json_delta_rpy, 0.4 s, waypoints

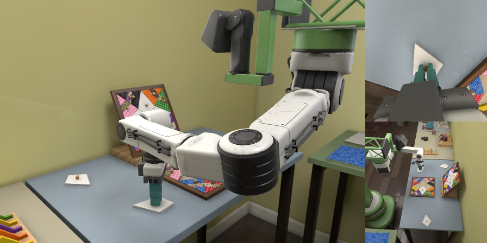R 631 300 862, 0 0 -100, 64 -77 0, 11. Base. Camera 70 769 1290, 67 -69 -26, -72 -70 0

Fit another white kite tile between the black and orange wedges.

{"arm": {"position": {"x": 0.2, "y": -1.9, "z": 11.6}, "rotation": {"roll": 0.0, "pitch": 0.0, "yaw": -0.5}, "grip": 0.00}, "base": {"forward": 0.1, "left": 0.0, "turn_left": 0.0}}
